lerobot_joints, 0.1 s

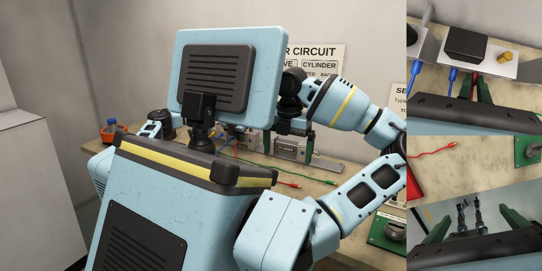R joints 141 34 -65 117 126 -112 95, 339 -136 266, 0 0 -100, 0 -100 0, 110. L joints 126 34 -96 69 78 -66 39, 732 258 70, 49 0 -87, 0 -100 0, 13. Torso joints 370. Base. Camera -347 -403 647, 71 59 -40, 61 -79 -7
{"right_j1.pos": 141.4, "right_j2.pos": 33.8, "right_j3.pos": -64.7, "right_j4.pos": 116.9, "right_j5.pos": 125.6, "right_j6.pos": -112.4, "right_j7.pos": 94.5, "right_grip.pos": 100, "left_j1.pos": 126.3, "left_j2.pos": 33.6, "left_j3.pos": -96.3, "left_j4.pos": 69.5, "left_j5.pos": 77.8, "left_j6.pos": -66.0, "left_j7.pos": 39.4, "left_grip.pos": 12, "t1.pos": 370.0, "forward.pos": 0.0, "left.pos": 0.0, "turn_left.pos": 0.0}

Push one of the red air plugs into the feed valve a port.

{"right_j1.pos": 141.4, "right_j2.pos": 33.9, "right_j3.pos": -64.7, "right_j4.pos": 116.9, "right_j5.pos": 125.6, "right_j6.pos": -112.4, "right_j7.pos": 94.5, "right_grip.pos": 100, "left_j1.pos": 126.3, "left_j2.pos": 33.7, "left_j3.pos": -96.3, "left_j4.pos": 69.5, "left_j5.pos": 77.8, "left_j6.pos": -66.0, "left_j7.pos": 39.4, "left_grip.pos": 28, "t1.pos": 370.0, "forward.pos": -0.1, "left.pos": 0.0, "turn_left.pos": 0.0}
